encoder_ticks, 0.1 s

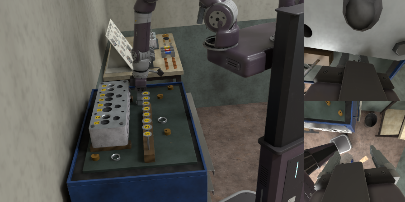R joints -24 11 24 105 23 33 -74, 395 12 282, 5 26 -97, 98 -20 0, 94. L joints 39 36 54 81 -32 4 56, 328 418 29, 5 9 -99, 89 -46 0, 31. Torso joints 957. Base. Camera -854 950 736, 78 -39 -48, -48 -87 -8
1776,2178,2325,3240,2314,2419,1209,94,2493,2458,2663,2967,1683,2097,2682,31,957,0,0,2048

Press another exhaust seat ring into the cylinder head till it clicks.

1776,2178,2325,3240,2314,2419,1210,94,2494,2462,2657,2970,1685,2097,2679,0,957,0,0,2048
